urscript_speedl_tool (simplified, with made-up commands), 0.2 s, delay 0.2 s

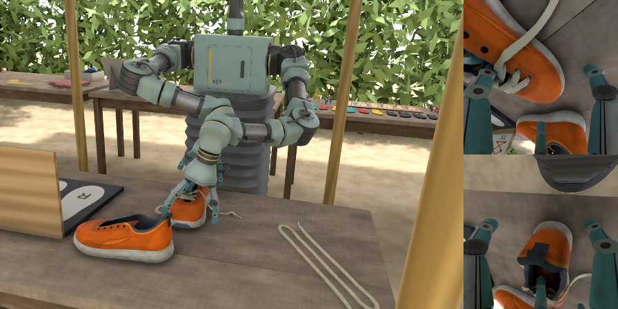R -93 476 1152, -30 95 3, 73 25 -64, 142, tips 0 -82 146, 71 41 146, -71 42 146. L -98 483 965, -29 95 4, 90 29 -32, 142, tips 0 82 146, 71 -41 147, -71 -40 146. Base. Camera 535, 1 32 95, 100 -5 0

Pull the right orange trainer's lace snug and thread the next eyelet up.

right: speedl(in_tool([-0.016, 0.007, 0.001, 0.00, 0.00, 0.00]), a=5)
right: rq_move(0)
right: set_thumb([0.000, 0.000, 0.000])
right: set_index([0.000, 0.000, 0.000])
right: set_middle([0.000, 0.000, 0.000])
left: speedl(in_tool([0.005, -0.001, 0.000, 0.00, 0.00, 0.00]), a=5)
left: rq_move(0)
left: set_thumb([0.000, 0.000, 0.000])
left: set_index([0.000, 0.000, 0.000])
left: set_middle([0.000, 0.000, 0.000])
set_base([0.000, 0.000, 0.00])
